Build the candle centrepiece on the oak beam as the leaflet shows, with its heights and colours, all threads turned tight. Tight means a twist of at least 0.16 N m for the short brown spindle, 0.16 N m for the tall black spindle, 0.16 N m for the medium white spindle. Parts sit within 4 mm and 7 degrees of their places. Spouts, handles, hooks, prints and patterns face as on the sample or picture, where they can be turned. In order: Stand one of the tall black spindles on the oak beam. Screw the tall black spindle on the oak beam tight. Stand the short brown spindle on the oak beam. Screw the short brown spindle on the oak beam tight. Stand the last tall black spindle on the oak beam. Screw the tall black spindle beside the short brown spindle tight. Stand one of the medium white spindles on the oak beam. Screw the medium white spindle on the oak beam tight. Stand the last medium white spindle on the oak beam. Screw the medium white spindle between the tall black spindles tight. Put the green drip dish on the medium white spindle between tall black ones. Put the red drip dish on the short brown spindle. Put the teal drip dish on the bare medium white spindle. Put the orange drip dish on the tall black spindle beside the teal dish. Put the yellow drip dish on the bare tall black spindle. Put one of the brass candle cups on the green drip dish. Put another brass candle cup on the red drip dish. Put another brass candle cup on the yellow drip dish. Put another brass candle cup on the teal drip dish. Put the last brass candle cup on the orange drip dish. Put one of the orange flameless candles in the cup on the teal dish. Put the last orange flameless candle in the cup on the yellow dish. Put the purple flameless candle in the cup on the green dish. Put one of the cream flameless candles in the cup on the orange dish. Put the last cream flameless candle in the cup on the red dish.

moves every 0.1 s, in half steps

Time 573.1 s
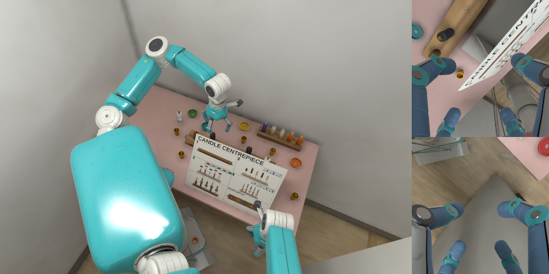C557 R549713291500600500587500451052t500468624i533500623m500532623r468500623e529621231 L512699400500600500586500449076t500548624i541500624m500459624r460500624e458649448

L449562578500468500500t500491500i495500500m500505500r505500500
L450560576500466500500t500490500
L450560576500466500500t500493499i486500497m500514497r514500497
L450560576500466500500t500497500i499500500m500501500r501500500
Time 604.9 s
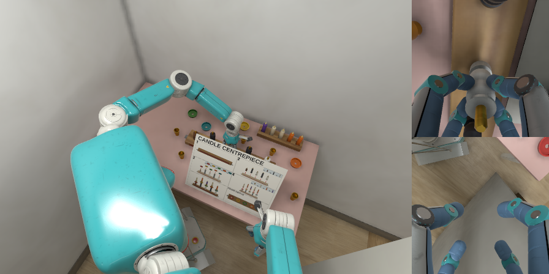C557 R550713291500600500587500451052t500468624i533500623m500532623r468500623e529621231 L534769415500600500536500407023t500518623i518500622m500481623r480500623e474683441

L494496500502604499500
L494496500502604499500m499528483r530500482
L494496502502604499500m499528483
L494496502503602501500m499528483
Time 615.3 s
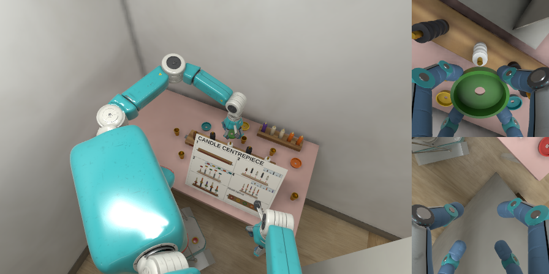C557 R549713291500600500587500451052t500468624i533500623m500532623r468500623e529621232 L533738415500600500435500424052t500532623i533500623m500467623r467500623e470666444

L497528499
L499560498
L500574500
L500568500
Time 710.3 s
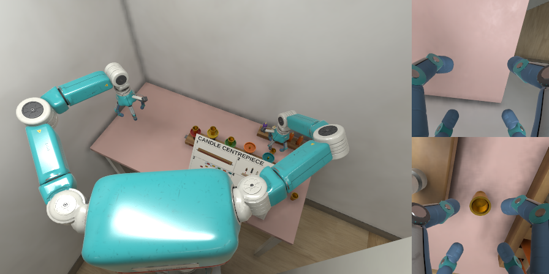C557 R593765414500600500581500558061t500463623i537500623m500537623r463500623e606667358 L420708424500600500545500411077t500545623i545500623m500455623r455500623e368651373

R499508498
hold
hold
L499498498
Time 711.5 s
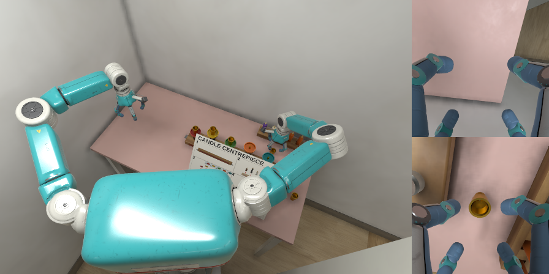C557 R593767415500600500583500556058t500465623i536500623m500536623r464500623e605668358 L420708423500600500545500411077t500545623i545500623m500455623r455500623e368651373

R501542497t500506500
R501556497t500506500i495500500m500495500r505500500
R502558499t500506500i495500500m500495500r505500500
R500548500t500506500i495500500m500495500
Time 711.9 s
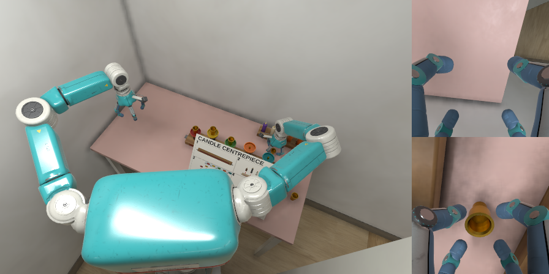C557 R593780414500600500583500557045t500472623i530500623m500530623r470500623e604674362 L420708424500600500545500411077t500545623i545500623m500455623r455500623e368651373

R499532498t500506500i495500500m500495500r505500500
R499514498t500506500i495500500m500495500r504500500
R501502497t500506500i495500500m500495500r504500500
Rt500506500i495500500m500495500r504500500
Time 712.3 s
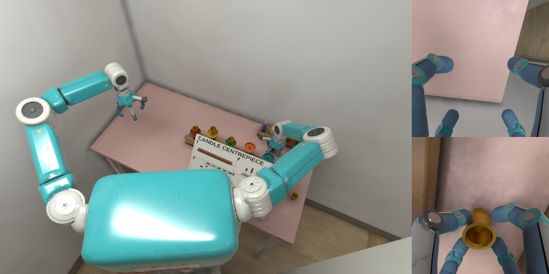C557 R593783414500600500583500556034t500478623i525500623m500525623r474500623e603678363 L420708423500600500545500411077t500545623i545500623m500455623r455500623e368651373

Rt500506500i495500500m500495500r504500500
Rt500506499i495500500m500495500r504500500
Rt500501499i495500500m500498500r505500500
Ri495500500m500500499
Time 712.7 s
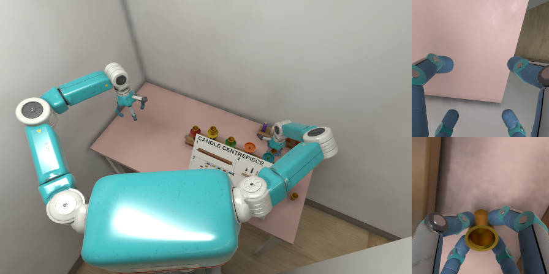C557 R593783414500600500583500556027t500482623i519500623m500522624r479500623e603678363 L420708423500600500545500411077t500545623i545500623m500455623r455500623e368651373

Ri495500500m500500499r505500500
Rt500505498i493500497m500492497r507500497
Rt500517492i478500487m500475488r522500488
R499492498t500525484i466500474m500463476r534500475
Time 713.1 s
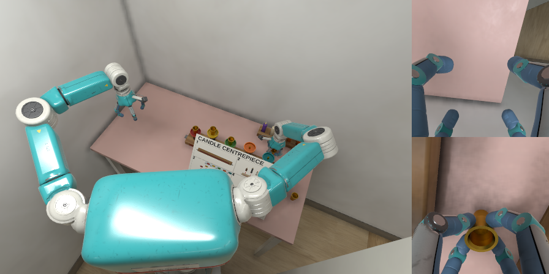C557 R593783414500600500583500556023t500485622i516500622m500521623r481500623e603678363 L420708423500600500545500411077t500545623i545500623m500455623r455500623e368651373

R499470498t500527481i464500470m500461471r537500470
R499442498i465500472r537500470e510460483
R498414496t500525483m500461471e514448477
R497396493t500524483i467500474e516440467
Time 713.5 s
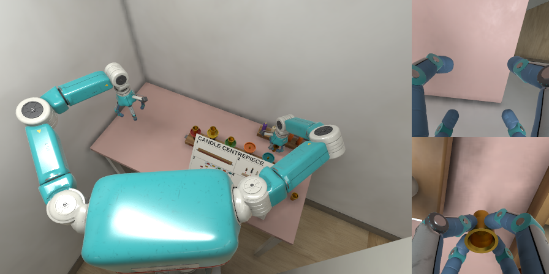C557 R593769414500600500583500556022t500486622i515500621m500521622r481500622e605670360 L420708424500600500545500411077t500545623i545500623m500455623r455500623e368651373

R495390489501498502500e518442460
R493394483
R485396476
R477408462
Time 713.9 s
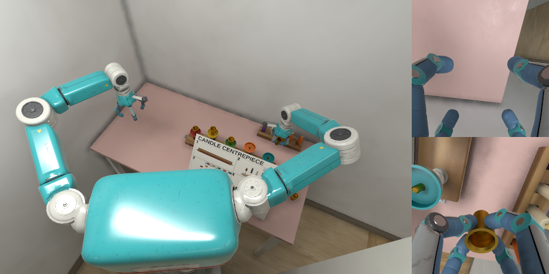C557 R591747410500600501582500557022t500486622i515500621m500521622r481500622e609659350 L420708424500600500545500411077t500545623i545500623m500455623r455500623e368651373

R465436439
R456466423
R457486425
R464496441
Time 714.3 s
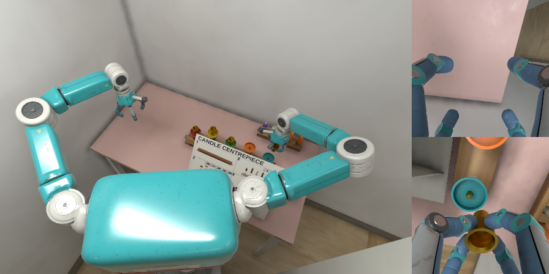C557 R582740395500600501582500557022t500486622i515500621m500521622r481500622e612655338 L420708423500600500545500411077t500545623i545500623m500455623r455500623e368651373

R479498466
hold
Ri467501474m499461470r538501470
Ri467501474m499461470r538501470
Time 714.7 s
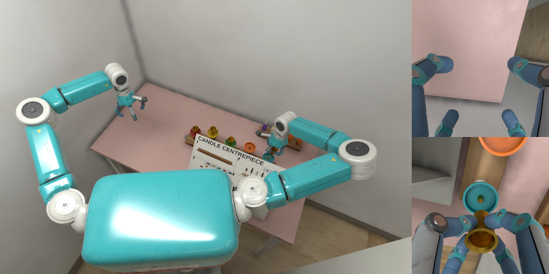C557 R580740393499600500582500557022t500486622i515500621m500521622r481500622e613655335 L420708423500600500545500411077t500545623i545500623m500455623r455500623e368651373

Ri467501474m499461470r538501469
R499498498499500498500i467501474m499461470r538501469
R497508499498500496500i467501474m499461470r538501469
R492524501497500493500i467502474m498461470r538501469
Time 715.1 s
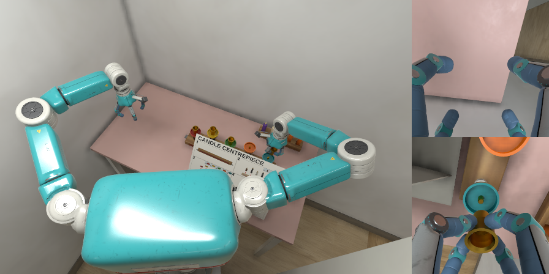C557 R580742393501600499582499557022t500486622i515500621m500521622r481500622e613655336 L420708423500600500545500411077t500545623i545500623m500455623r455500623e368651373

R492536501497500493500i467502474m498461470r538502469
R496536500i467502474m498461470r538502469
R499528498i467502474m498461470r538502469
R499520498i467502474m498461470r538502469
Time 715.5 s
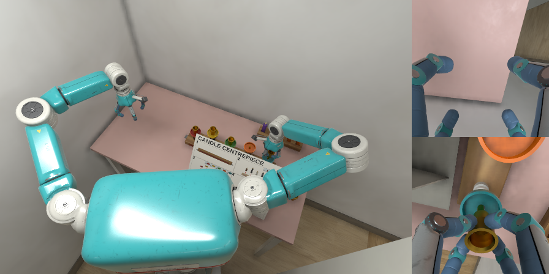C557 R579750393504600498582498557022t500486622i515500621m500521622r481500622e612657342 L420708423500600500545500411077t500545623i545500623m500455623r455500623e368651373

R499516498i467502474m498461470r538502469
R499516498i467502474m498461470r538502469e496500511
R500512500t499524484i467502475m498461470r538502469
Rt499523484i467502475m498461470r538502470
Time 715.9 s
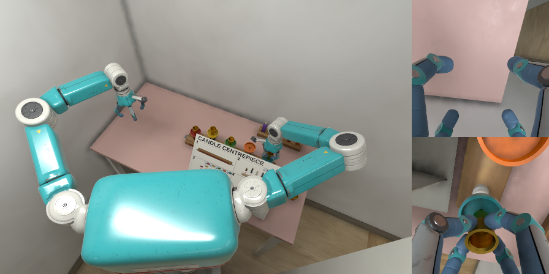C557 R579752393504600498582498557022t500486621i515500621m500521622r481500622e611658344 L420708423500600500545500411077t500545623i545500623m500455623r455500623e368651373

Rt499523484i467502475m498461471r537502470
Rt499523484i467502475m498461470r537502470
Rt499523484i467502475m498461470r537502470
R501508497i467502475m498461470r537502470
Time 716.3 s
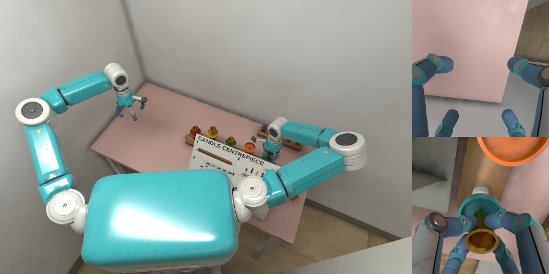C557 R579752393504600499582498557022t500486621i515500621m500521622r481500622e611658344 L420708423500600500545500411077t500545623i545500623m500455623r455500623e368651373

R502514499i467503475m498461470r537502470
R504518498t499523485i467503475m498461471r537502470
R504518498t499523485i467503475m498461470r537502470
R504518498t499523485i467503476m498461470r537502470
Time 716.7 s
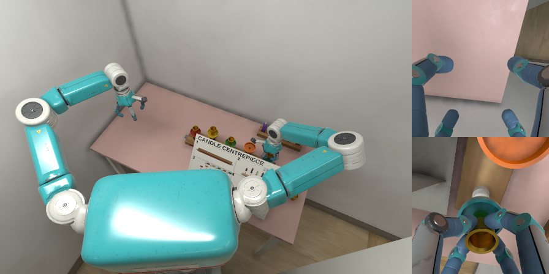C557 R579755393504600498582498557022t500486621i515500621m500521622r481500622e611658345 L420708423500600500545500411077t500545623i545500623m500455623r455500623e368651373

R504518498t499523485i468503476m498461470r537502470
R504518498t499523485i468503476m498461471r537503470
Rt500525482i466500473m500462472r537500472
hold
hold
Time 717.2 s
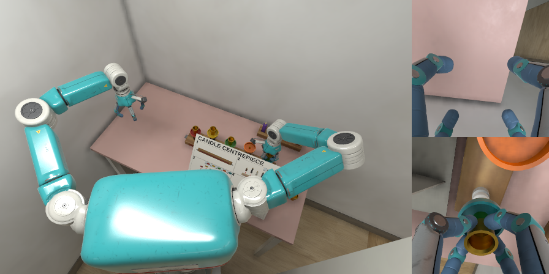C557 R578756393504600499582497557021t500486621i515500621m500521622r480500622e611659346 L420708423500600500545500411077t500545623i545500623m500455623r455500623e368651373

R504502498
R504490498
R504490498
hold
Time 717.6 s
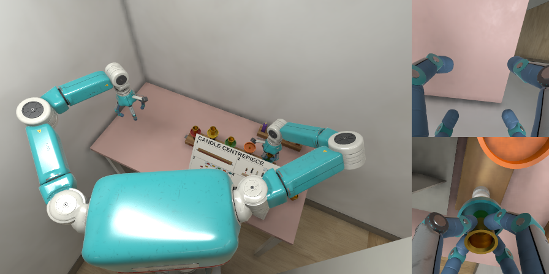C557 R579755393504600498582498557022t500486621i515500621m500521622r480500622e611659345 L420708424500600500545500411077t500545623i545500623m500455623r455500623e368651373

hold
R502492499
R499496498
hold
R501496497
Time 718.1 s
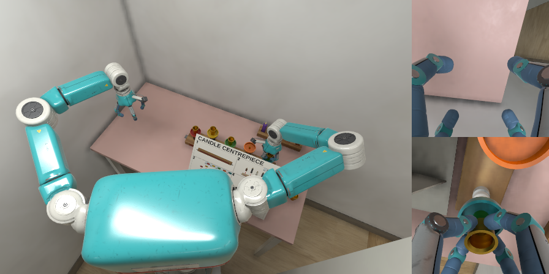C557 R579755393504600498582498557022t500486621i514500621m500521622r480500622e611659345 L420708423500600500545500411077t500545623i545500623m500455623r455500623e368651373

hold
Rt500521486i471500479m500465477r534500477
R502494499t500509495i486500493m500483493r516500493
R502492499t500499500i500500501m500500501r500500501
R502492499t500498500i501500500m500502500r499500500
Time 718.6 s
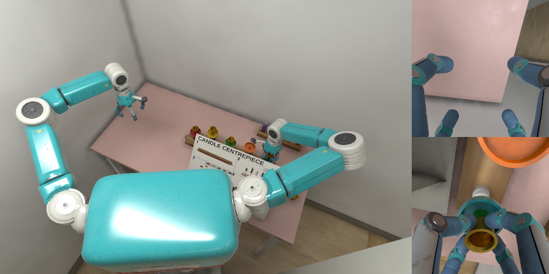C557 R579755393504600498582498557025t500484622i516500622m500522624r479500624e611659345 L420708423500600500545500411077t500545623i545500623m500455623r455500623e368651373

Rt500498499i502500499m500503499r498500499
Rt500497500i503500499m500503499r497500499
Rt500487500i512500500m500510499r490500499
Rt500480501i519500501m500515500r483500500
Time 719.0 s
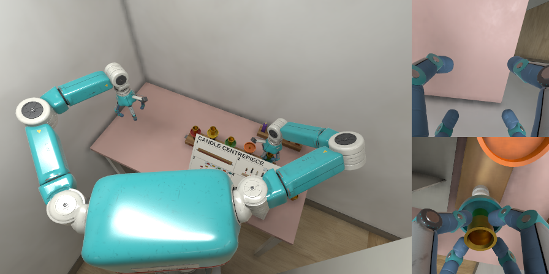C557 R579754393504600498582498557034t500479622i520500621m500526623r475500623e611658345 L420708423500600500545500411077t500545623i545500623m500455623r455500623e368651373

Rt500484501m500511500r488500500
Ri511500501
Rr498500500
hold
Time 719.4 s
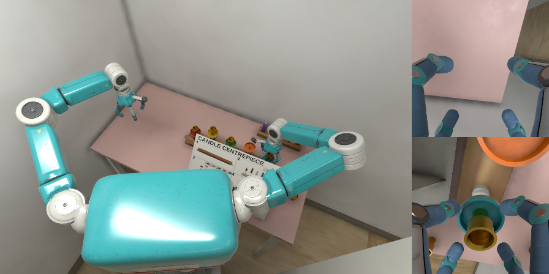C557 R579754393504600498582498557060t500464623i536500623m500537623r463500623e611658345 L420708423500600500545500411077t500545623i545500623m500455623r455500623e368651373

hold
hold
R499496498
R501476497
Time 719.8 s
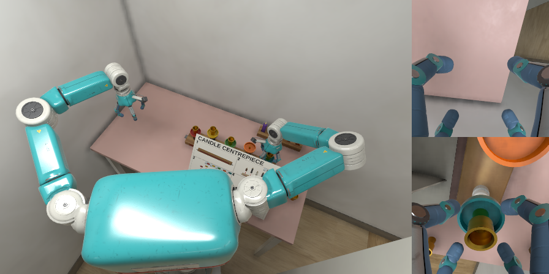C557 R579754393504600498582498557060t500463623i537500623m500537623r463500623e611658345 L420708423500600500545500411077t500545623i545500623m500455623r455500623e368651373

R503450497
R524438490
R550442479501500502500
R572476469
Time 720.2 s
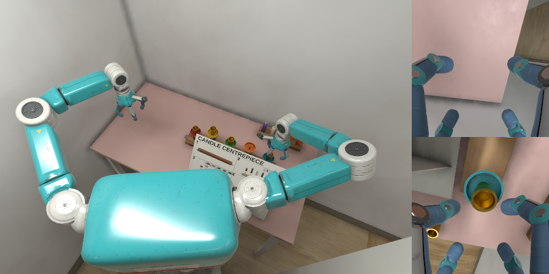C557 R586742390503600499582498557060t500463623i537500623m500537623r463500623e613655335 L420708423500600500545500411077t500545623i545500623m500455623r455500623e368651373

R582516463501500502500
R578542453501500502500
R568550440501500502500
R554552427501500502500
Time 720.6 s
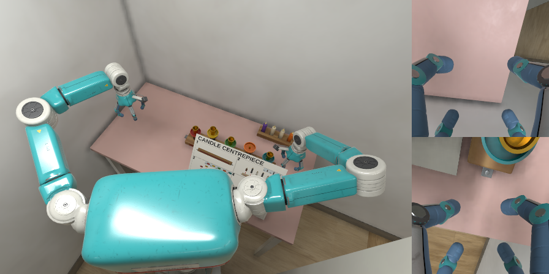C557 R602752379502600499582499557060t500463623i537500623m500537623r463500623e616656323 L420708424500600500545500411077t500545623i545500623m500455623r455500623e368651373

R543552418501500502500
R533550414
R526548413503500501500
R518542420
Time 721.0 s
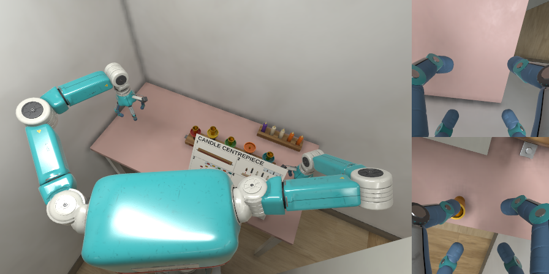C557 R609763360500600500582500557061t500463623i537500623m500537623r463500623e616655313 L420708423500600500545500411077t500545623i545500623m500455623r455500623e368651373

R512532436
R506518463
R502504484
hold
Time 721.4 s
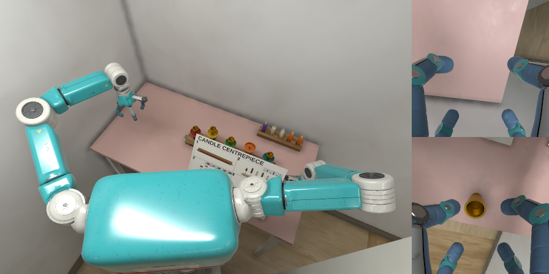C557 R610766354500600500582500557061t500463623i537500623m500537623r463500623e615654311 L420708423500600500545500411077t500545623i545500623m500455623r455500623e368651373

R500498500
Rt500502500i498500500m500498500r502500500
R500506496t500504500i496500500m500496500r505500500
R502516488t500504500i496500500m500496500
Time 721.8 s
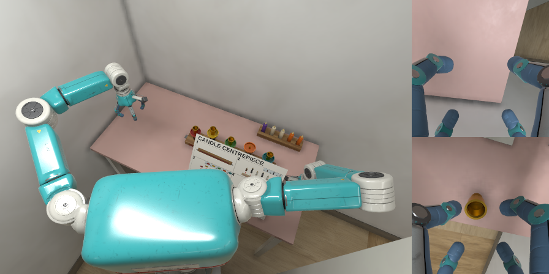C557 R610768353500600500582500557056t500466623i535500623m500535623r466500623e615654311 L420708423500600500545500411077t500545623i545500623m500455623r455500623e368651373

R503530488t500504500i496500500m500496500r505500500
R503540492t500504500i496500500m500496500r504500500
R501548497t500504500i496500500m500496500r504500500
R500550500t500504500i496500500m500496500r504500500
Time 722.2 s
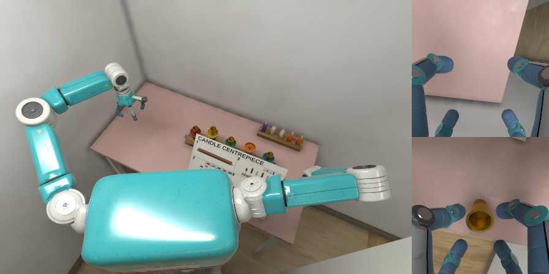C557 R610777352500600500582500557047t500471623i530500623m500531623r470500623e616658318 L420708423500600500545500411077t500545623i545500623m500455623r455500623e368651373

R500538500500502500500t500504500i496500500m500496500r504500500
R501524497t500504500i496500500m500496500r504500500
R499512498500500500500t500504500i496500500m500496500r504500500
Rt500504500i496500500m500496500r504500500
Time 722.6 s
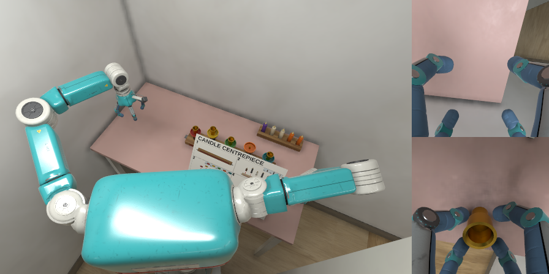C557 R610783352500600500582500557037t500476623i526500623m500526623r475500623e617661325 L420708423500600500545500411077t500545623i545500623m500455623r455500623e368651373

Rt500504500i496500500m500496500r504500500
Rt500504500i496500500m500496500r504500500
Rt500504500i496500500m500496500r504500500
Rt500504500i496500500m500496500r504500500
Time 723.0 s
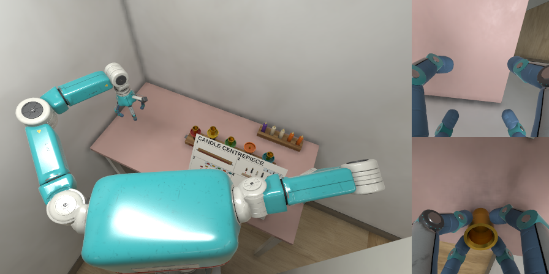C557 R610783352500600500582500557029t500480623i522500623m500522623r479500623e617661325 L420708423500600500545500411077t500545623i545500623m500455623r455500623e368651373

Rt500504500i496500500m500496500r505500500
Rt500499500i496500500m500496500r505500500
Rt500503498i496500498m500496498r504500498
Rt500515492i480500489m500480489r520500488
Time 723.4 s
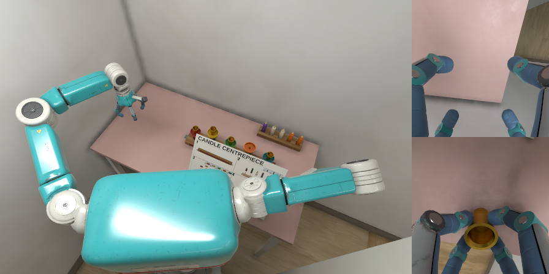C557 R610782352500600500582500557026t500481623i520500623m500520623r481500623e617661325 L420708423500600500545500411077t500545623i545500623m500455623r455500623e368651373

R502500499t500525485i467500477m500468477r533500476
Rt500528482i463500472m500463472r537500471
Rm500464473r536500472
Rt500526482
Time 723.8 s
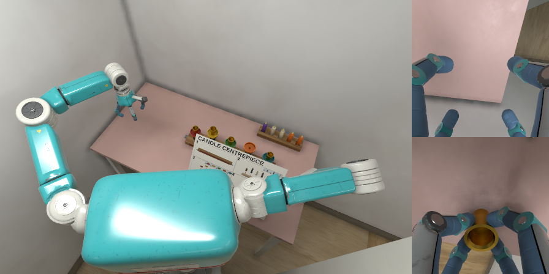C557 R611783352500600500582500557022t500483622i518500622m500519622r483500622e617662325 L420708423500600500545500411077t500545623i545500623m500455623r455500623e368651373

Ri465500473
hold
R502490504
R503470516
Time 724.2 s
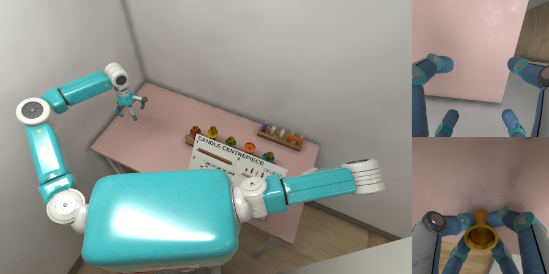C557 R611782353500600500582500557022t500483622i518500622m500519622r483500622e617661325 L420708423500600500545500411077t500545623i545500623m500455623r455500623e368651373

R506454539
R511450567
R516454589
R517458600
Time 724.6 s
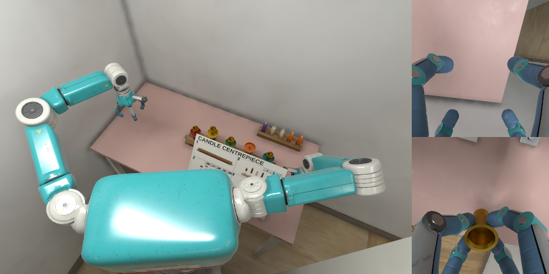C557 R614772368500600500582500557022t500483622i518500622m500519622r483500622e616659324 L420708423500600500545500411077t500545623i545500623m500455623r455500623e368651373

R517460600
R517460600
R511460597
R497456595
